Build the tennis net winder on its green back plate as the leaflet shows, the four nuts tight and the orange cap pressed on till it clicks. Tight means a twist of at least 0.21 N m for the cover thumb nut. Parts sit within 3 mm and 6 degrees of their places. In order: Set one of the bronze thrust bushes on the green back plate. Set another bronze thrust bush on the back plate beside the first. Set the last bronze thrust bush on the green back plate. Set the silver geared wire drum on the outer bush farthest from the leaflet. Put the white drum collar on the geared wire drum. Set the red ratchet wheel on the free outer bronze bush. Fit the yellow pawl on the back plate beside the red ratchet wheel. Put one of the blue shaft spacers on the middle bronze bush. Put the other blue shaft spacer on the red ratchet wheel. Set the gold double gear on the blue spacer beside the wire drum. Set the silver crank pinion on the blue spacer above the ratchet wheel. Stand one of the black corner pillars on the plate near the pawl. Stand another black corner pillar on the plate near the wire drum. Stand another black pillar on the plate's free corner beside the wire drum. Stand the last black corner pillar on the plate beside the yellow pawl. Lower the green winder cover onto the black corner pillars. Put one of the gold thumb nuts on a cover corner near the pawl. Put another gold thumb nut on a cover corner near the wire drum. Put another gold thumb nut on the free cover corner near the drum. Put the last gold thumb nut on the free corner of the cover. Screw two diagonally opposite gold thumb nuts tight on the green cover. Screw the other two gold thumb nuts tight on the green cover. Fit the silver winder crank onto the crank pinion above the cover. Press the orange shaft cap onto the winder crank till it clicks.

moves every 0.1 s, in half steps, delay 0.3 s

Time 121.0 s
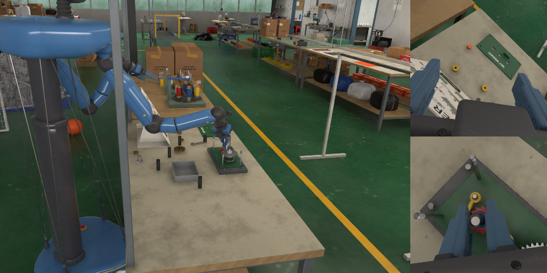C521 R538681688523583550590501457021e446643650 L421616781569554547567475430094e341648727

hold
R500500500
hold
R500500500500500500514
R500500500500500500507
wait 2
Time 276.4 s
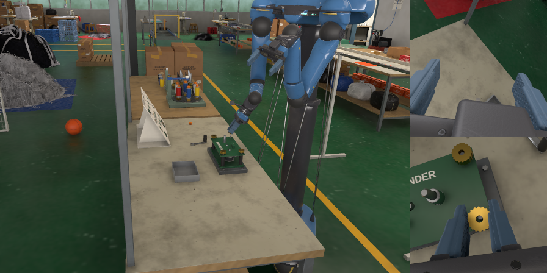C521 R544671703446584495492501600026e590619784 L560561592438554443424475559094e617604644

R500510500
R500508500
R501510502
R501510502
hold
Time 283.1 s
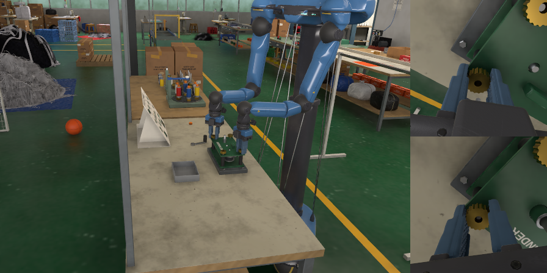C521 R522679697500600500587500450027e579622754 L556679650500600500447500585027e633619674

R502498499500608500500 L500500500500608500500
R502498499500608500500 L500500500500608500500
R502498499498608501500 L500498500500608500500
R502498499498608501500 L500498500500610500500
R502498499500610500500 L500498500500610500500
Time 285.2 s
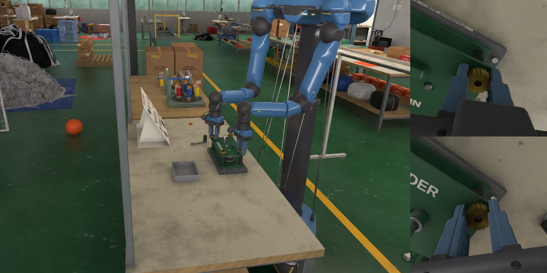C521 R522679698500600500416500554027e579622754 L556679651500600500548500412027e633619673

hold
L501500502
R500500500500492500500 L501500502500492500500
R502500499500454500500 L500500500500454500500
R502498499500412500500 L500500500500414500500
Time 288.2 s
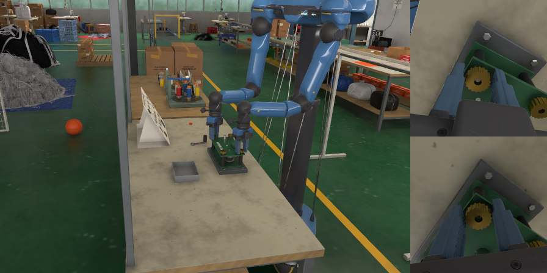C521 R522679697500600500544500590036e579622754 L556679651500600500419500441036e633619674

R500500500500398500500 L500500500500398500500
R500500500500438500500 L500498500498438501500
L500498500498480501500
hold
R500500500500500500464 L503500501500500500464
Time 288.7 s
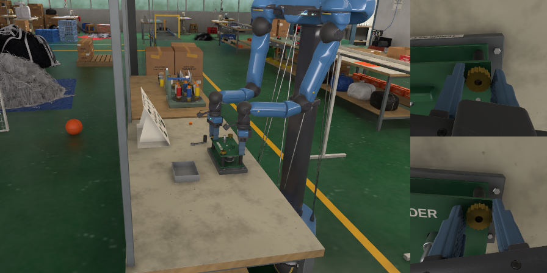C521 R522679697500600500450500587036e579622754 L556679650500600500503500400036e632618673

hold
L500500500
hold
hold
hold
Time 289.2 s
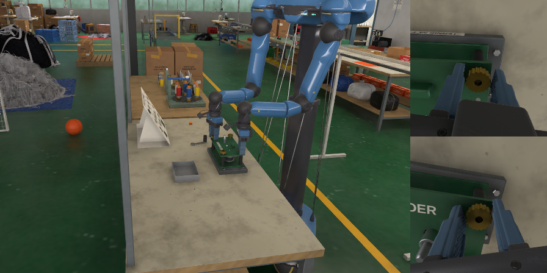C521 R522679697500600500447500585033e579622754 L556679651500600500507500400036e633619674

R502498499500508500500 L500500500500508500500
R502498499500546500500 L500500500500546500500
R502498499500588500500 L500500500500588500500
R502498499500606500500 L500500500500604500500
R502498499498608501500 L500500500500608500500
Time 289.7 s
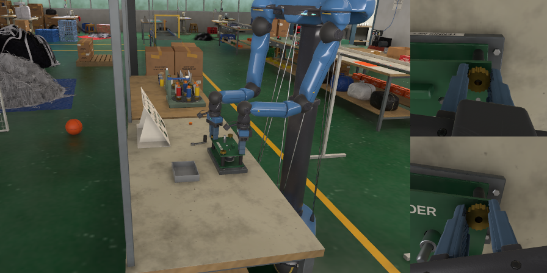C521 R522679697500600500453500589027e579622754 L556679651500600500499500400027e633619674

R502498499498610501500 L500500500500608500500
R502498499500610500500 L500500500500608500500
R502498499500610500500 L500500500500608500500
R502498499500610500500 L500500500500608500500
R502498499500610500500 L500500500500610500500
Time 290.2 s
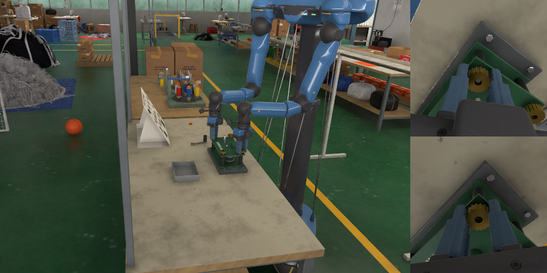C521 R522679698500600500549500587027e579622754 L556679651500600500415500447027e633619674

R502498499498610501500 L500498500500610500500
R502498499498610501500 L500498500500608500500
R502498499500610500500 L500498500500608500500
R502498499500608500500 L500498500500608500500
R501498497498608501500 L500498500500610500500
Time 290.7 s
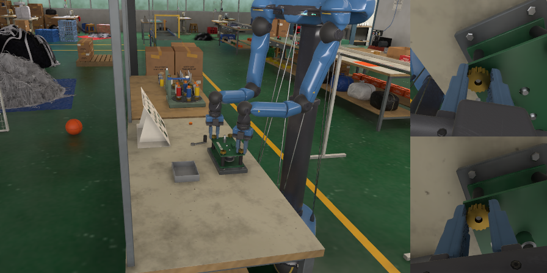C521 R522679698500600500600500501027e579622754 L556679651500600500411500547027e633619674

R501498497500610500500 L500498500500610500500
R499498498500610500500 L500498500500608500500
R500498500498608501500 L500498500500608500500
R500498500499608503500 L500498500500610500500
R500498500500608500500 L500498500500608500500
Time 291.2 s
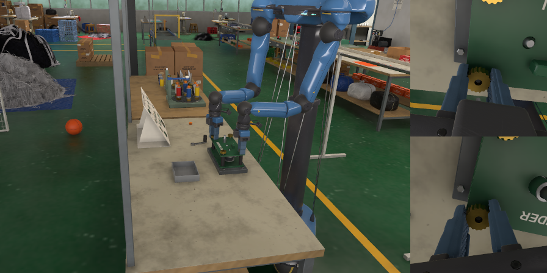C521 R522679698500600500551500414027e579622754 L556679651500600500495500600027e633619673

R500498500500610500500 L500498500500608500500
R500498500500610500500 L500498500500608500500
R500498500500608500500 L500498500500608500500
R500498500500608500500 L500498500500610500500
R500498500500608500500 L500498500500610500500
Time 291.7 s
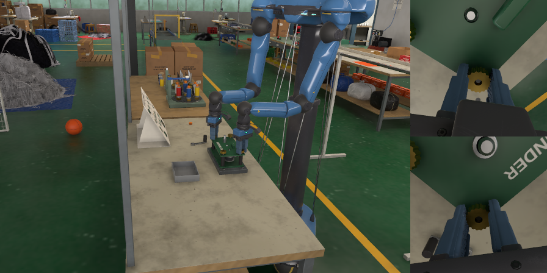C521 R522680697500600500451500413027e579622754 L556679650500600500584500554027e633619673

R500498500500608500500 L500498500500608500500
R500496500500608500500 L500498500500608500500
R500496500500610500500 L500498500500610500500
R500496500500602500500 L500498500500602500500
R501496502500562500500 L500498500500562500500
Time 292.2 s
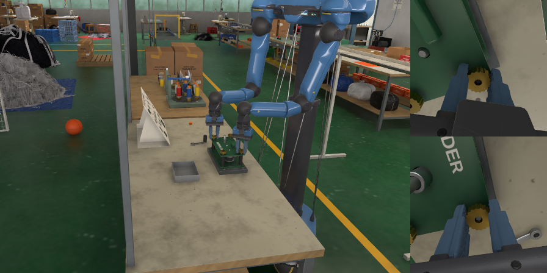C521 R522680697500600500400500497027e579622754 L556679650500600500589500455027e633619673

R501496502500522500500 L500498500500520500500
hold
hold
R502496499500498500514 L500498500500500500514
R502496499500498500509 L500498500500500500509
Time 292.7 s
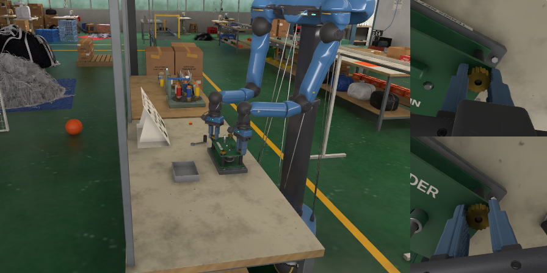C521 R522680697500600500416500554027e579622754 L556679650500600500549500413027e633619674

R502496499500500500500
R501498502
hold
hold
R500500500500492500500 L501500502500492500500
R500500500500454500500 L501500502500454500500
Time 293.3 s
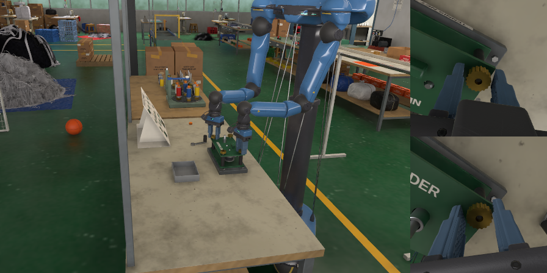C521 R522679697500600500416500554036e579622754 L556679650500600500548500413036e633619673

R500500500500412500500 L500498500500412500500
R500498500500394500500 L500498500500394500500
R500498500500392500500 L502500499500392500500
R500500500500392500500 L502500499500392500500
R502500499500392500500 L500500500500392500500
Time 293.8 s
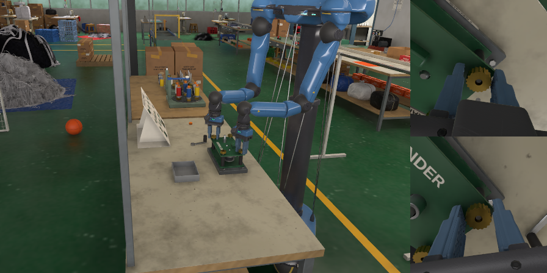C521 R522679697500600500402500522036e579622754 L556679651500600500576500435036e633619673

R503500501500392500500 L500500500500392500500
R501500502500392500500 L500498500500392500500
R500498500500392500500 L501498502500392500500
R500498500500392500500 L501500502500392500500
R500500500500390500500 L500500500500390500500
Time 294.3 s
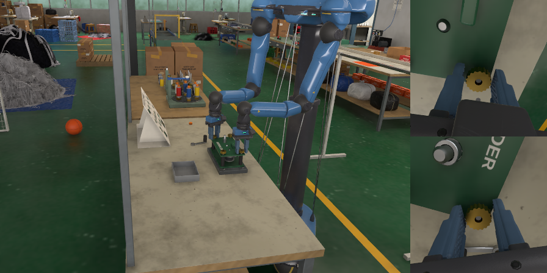C521 R522679697500600500432500427036e579622754 L556679650500600500595500532036e633619673

R500500500500390500500 L500500500500390500500
R500500500500392500500 L500500500500392500500
R500500500500392500500 L500500500500392500500
R500500500500392500500 L500498500500392500500
R500498500501392502500 L500498500500392500500
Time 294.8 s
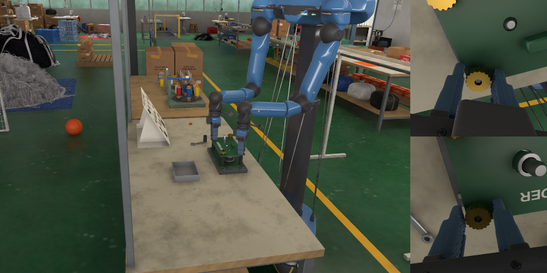C521 R522679697500600500529500404036e579622754 L556679651500600500519500598036e633619674

R500498500501392502500 L500500500500392500500
R501500502502392499500 L500500500500392500500
R501500502502392499500 L500498500500392500500
R500500500500392500500 L500498500500392500500
R500498500500392500500 L500500500500390500500
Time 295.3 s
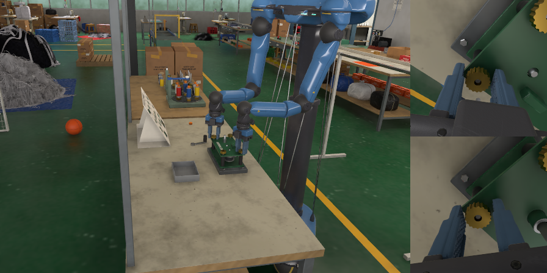C521 R522679697500600500597500477036e579622754 L556679650500600500425500567036e633619673

R500498500500390500500 L500500500500390500500
R500500500500392500500 L500500500500392500500
R500500500500392500500 L501500502500392500500
R500500500500392500500 L500498500498392501500
R500498500500392500500 L500498500498392501500
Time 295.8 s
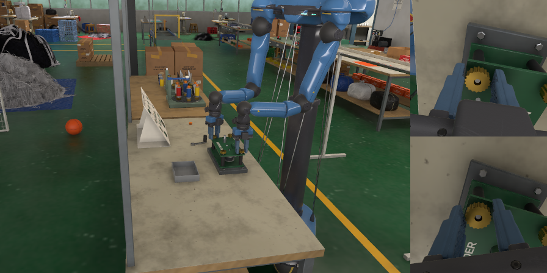C521 R522679697500600500569500572036e579622754 L556679650500600500405500469036e632618673

R500498500500392500500 L501500502500392500500
R500500500500398500500 L501500502500400500500
R500500500500438500500 L500500500500438500500
R500500500500480500500 L500500500500478500500
hold
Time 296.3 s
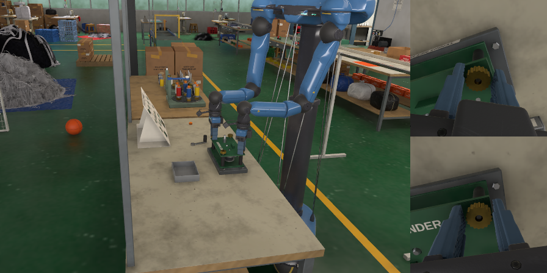C521 R522679697500600500473500596036e579622754 L556679651500600500479500402036e633619673

R500500500500500500464 L500498500500500500464
hold
hold
hold
hold
hold
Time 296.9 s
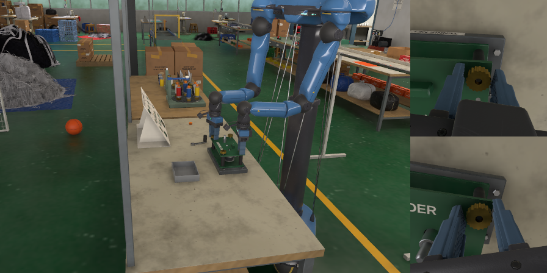C521 R522679697500600500447500585036e579622754 L556679651500600500507500400036e633619673

R502498499500508500500 L500500500500508500500
R502498499500546500500 L500500500500548500500
R502498499498588501500 L500500500500588500500
R502498499498606501500 L500500500500604500500
R502498499500608500500 L500500500500608500500
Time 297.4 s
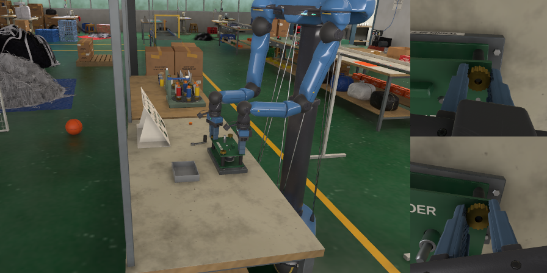C521 R522679697500600501449499586027e579622754 L556679651500600500505500400027e633619673

R502498499500608500500 L500500500500608500500
R502498499500610500500 L500500500500608500500
R502498499498610501500 L500500500500608500500
R502498499498610501500 L500500500500608500500
R502498499500610500500 L499500498500610500500
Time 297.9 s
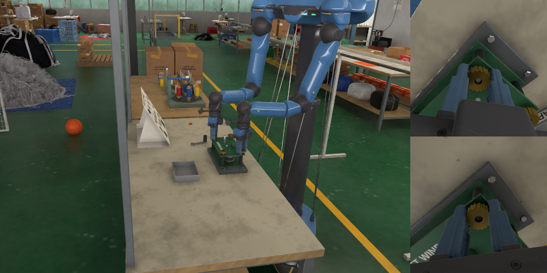C521 R522679698500600501540500592027e579622754 L556679651500600500421500438027e633619674

R502498499500608500500 L499500498502608499500
R502498499498608501500 L499500498500608500500
R502498499498610501500 L499500498500608500500
R502498499498610501500 L499500498500608500500
R502498499500610500500 L499500498500608500500
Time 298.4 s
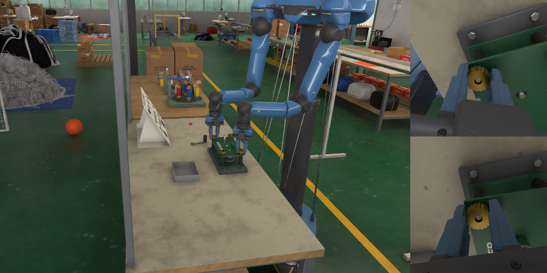C521 R522679698500600501599500512027e579622754 L556679651500600500407500537027e633619674

R502498499500610500500 L499500498500610500500
R500498500500608500500 L497500499500608500500
R500498500500608500500 L497500499500608500500
R500498500500608500500 L498500501500608500500
R500498500500610500500 L498498501500608500500
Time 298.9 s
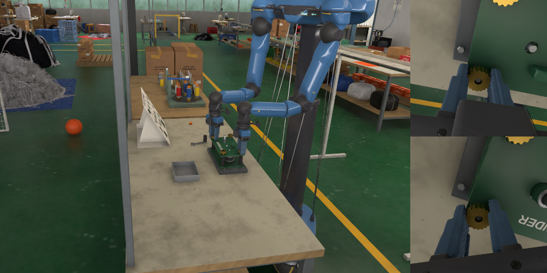C521 R522680698500600500560500420027e579622754 L556679651500600500485500599027e633619674

R500498500500610500500 L498498501502610499500
R500496500498608501500 L498498501502610499500
R500496500500608500500 L498498501500608500500
R500496500500608500500 L498498501500608500500
R500496500500608500500 L498498501500608500500
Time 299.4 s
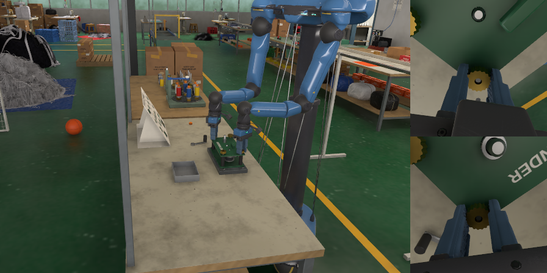C521 R522680697500600500461500408027e579622754 L556679650500600500578500563027e633619674

R500496500500608500500 L498498501502608499500
R500496500501608502500 L500498500502608499500
R500496500501610502500 L501498502500608500500
R500496500500602500500 L501498502500602500500
R500496500500562500500 L501498502500564500500
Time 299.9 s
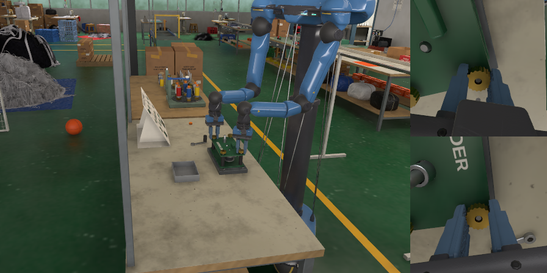C521 R522680697500600500401500487027e579622754 L556679650500600500593500464027e633619673

R500496500500520500500
hold
hold
R500496500500500500514 L500498500500500500514
R500496500500500500509 L500498500500500500509
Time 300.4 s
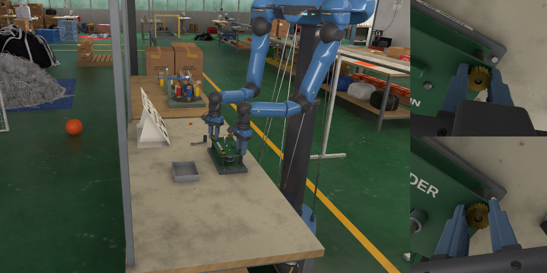C521 R522680697500600500416500554027e579622754 L556679650500600500549500413027e633619674

hold
hold
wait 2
R503500501500476500500 L501500502500476500500
R503500501500432500500 L501500502500432500500
R501500502500402500500 L500500500500402500500
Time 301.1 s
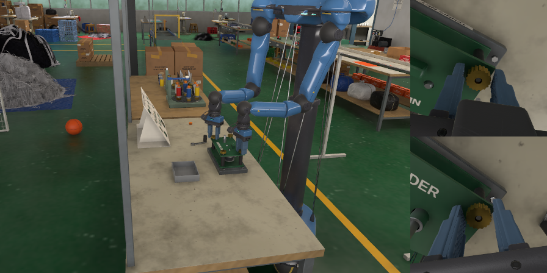C521 R522679697500600500416500554036e578622754 L556679650500600500549500413036e633618673

R501500502500392500500 L500500500500392500500
R500500500500390500500 L500498500500390500500
R500500500500392500500 L500498500500392500500
R500500500500392500500 L500500500500392500500
R500500500500392500500 L500500500500392500500
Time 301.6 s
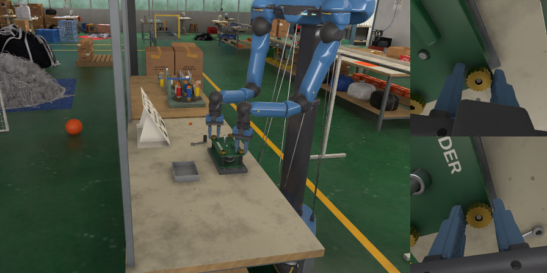C521 R522679697500600500402500481036e579622754 L556679651500600500596500471036e633619673

R500500500500392500500 L502500499500392500500
R501498502500392500500 L502500499500392500500
R501498502500392500500 L501498502500392500500
R500500500500392500500 L501498502500392500500
R500500500500392500500 L500500500500392500500
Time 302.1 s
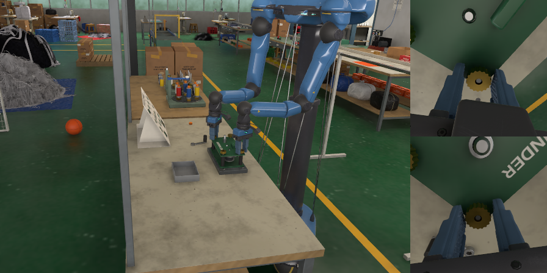C521 R522679697500600500467500406036e579622754 L556679650500600500574500568036e633619673

R500500500500390500500 L500500500500390500500
R500500500500392500500 L500500500500390500500
R500500500500392500500 L500500500500392500500
R500498500501392502500 L500500500500392500500
R500498500501392502500 L500498500500392500500
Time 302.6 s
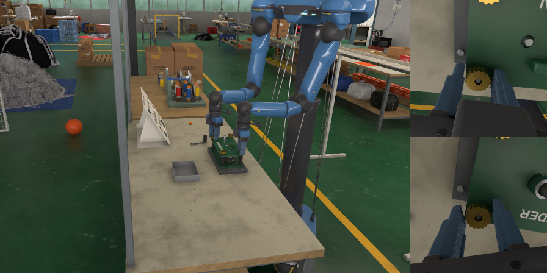C521 R522679697500600500565500424036e579622754 L556679651500600500478500598036e633619674

R500500500500390500500 L500498500500392500500
R500500500502392499500 L500500500500392500500
R500498500500392500500 L500500500500392500500
R500498500500392500500 L500500500500392500500
R501500502500392500500 L500498500500390500500
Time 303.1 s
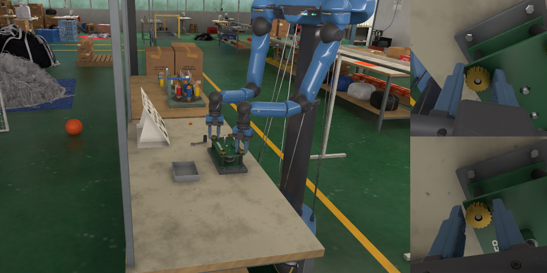C521 R522679697500600500598500518036e579622754 L556679650500600500405500531036e633619673

R502500499500390500500 L501498502500390500500
R500500500500390500500 L500500500500392500500
R500500500500392500500 L500500500500392500500
R500500500500392500500 L500498500498392501500
R500498500500392500500 L500498500498392501500
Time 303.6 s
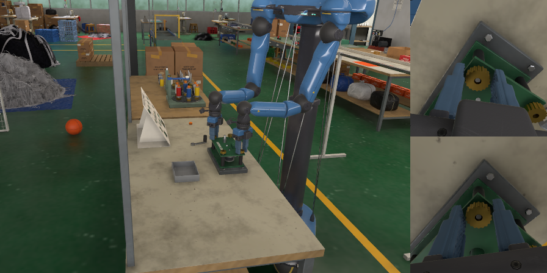C521 R522679697500600500533500594036e579622754 L556679651500600500426500433036e633619673

R500498500500418500500 L501500502500416500500
R500500500500462500500 L501500502500462500500
R501500502500490500500 L500500500500492500500
hold
R500500500500500500464 L500500500500500500464
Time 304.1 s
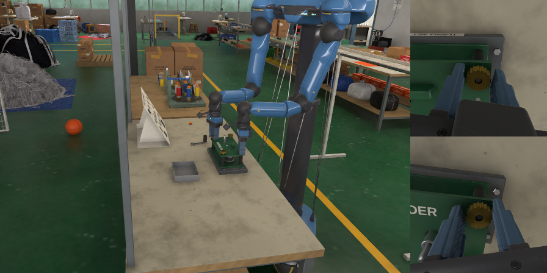C521 R522679697500600500448500586036e579622754 L556679651500600500506500400036e633619673

hold
hold
hold
hold
hold
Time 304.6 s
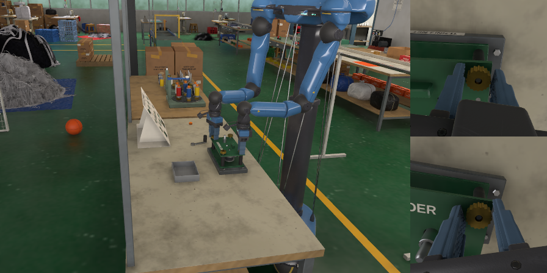C521 R522679697500600500447500585036e579622754 L556679651500600500507500400028e633619673

R502498499498526501500 L500498500500526500500
R502498499498570501500 L500498500500570500500
R502498499500598500500 L500498500500598500500
R502498499500608500500 L500498500500606500500
R502498499500610500500 L500498500500608500500
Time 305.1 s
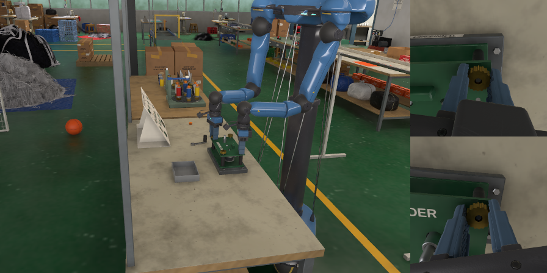C521 R522679698500600500461500592027e579622754 L556679651500600500491500400027e633619674

R502498499500608500500 L500498500500610500500
R502498499498608501500 L500498500502610499500
R502498499498610501500 L500498500502608499500
R502498499500608500500 L500498500500608500500
R502498499500608500500 L499498498500608500500
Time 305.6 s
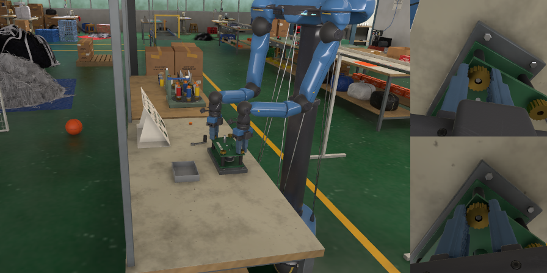C521 R522679698500600500558500581027e579622754 L556679651500600500410500456027e633619674

R502498499500608500500 L499498498500608500500
R502498499498608501500 L499498498500608500500
R502498499498608501500 L499498498500608500500
R502498499500608500500 L499498498500608500500
R502498499500610500500 L499498498500608500500
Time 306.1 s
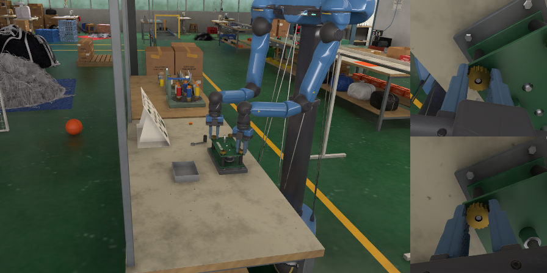C521 R522680698500600500600500491027e579622754 L556679651500600500417500555027e633619674

R502498499500610500500 L497498499500608500500
R500498500500608500500 L497498499500610500500
R500498500500608500500 L498498501501610502500
R502498499500608500500 L498498501501608502500
R502498499500608500500 L498498501500608500500
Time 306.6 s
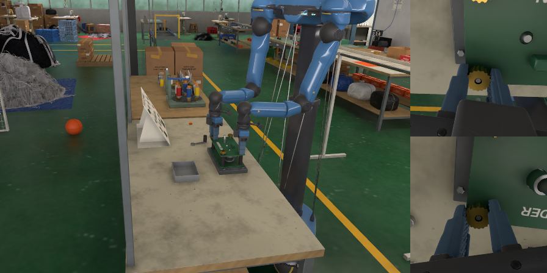C521 R522680698500600500542500409027e579622754 L556679651500600500506500600027e633619674

R500496500500608500500 L498498501500608500500
R500496500500608500500 L498498501500608500500
R500496500500610500500 L498498501500610500500
R500496500500610500500 L498498501502610499500
R500496500500608500500 L500498500502608499500
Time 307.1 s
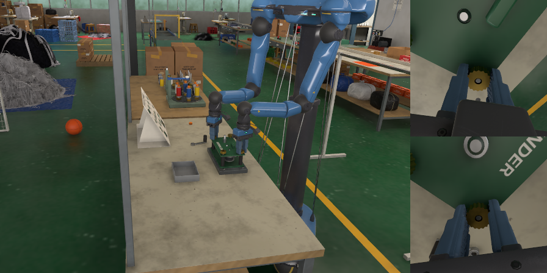C521 R522680698500600500443500418027e579622754 L556679650500600500589500546027e633619674

R500496500500608500500 L500498500500608500500
R500496500500608500500 L500498500500608500500
R500496500500608500500 L500496500500608500500
R500496500500584500500 L500496500500584500500
R500496500500540500500 L500496500500540500500
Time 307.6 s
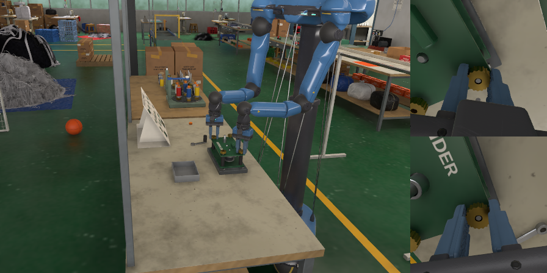C521 R522680697500600500400500508027e579622754 L556679650500600500584500446027e633619673

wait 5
L501494502
hold
hold
R500496500501500502515 L501494502500500500514
R500496500501500502509 L501494502500500500509
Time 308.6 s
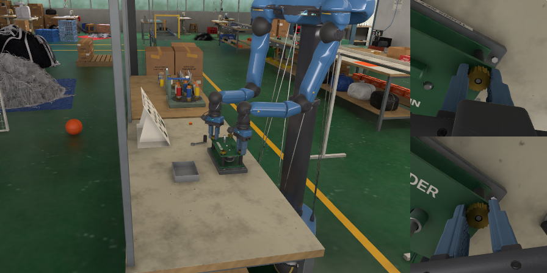C521 R522680697500600500416500554027e579622754 L556679650500600500549500413027e633619673

hold
hold
R503498501500500500500
L503498501
R501500502
